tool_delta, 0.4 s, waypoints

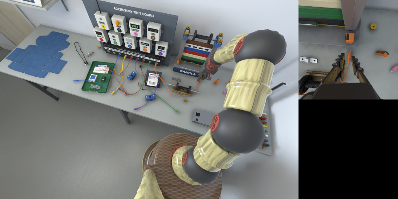R 411 843 586, 3 98 18, 98 1 -19, 22. Base. Camera 909, 0 90 43, 100 0 0

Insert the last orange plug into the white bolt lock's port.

R488506544497501518500 B500500500
